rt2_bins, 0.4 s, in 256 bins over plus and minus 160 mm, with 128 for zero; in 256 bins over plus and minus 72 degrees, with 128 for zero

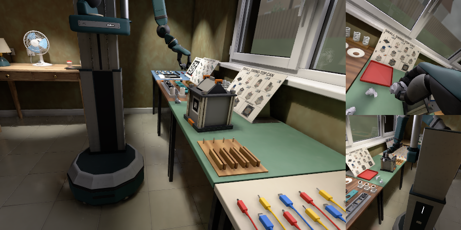R 184 520 966, -10 12 -99, 44 90 6, 6, tips 15 34 124, 24 55 126, 6 54 126. Base. Camera 1277 213 1095, -91 21 -36, 20 98 5

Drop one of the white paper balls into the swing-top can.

0 170 135 128 137 140 105 248 128 128 128 128 128 128 128 128 128 128 128 128
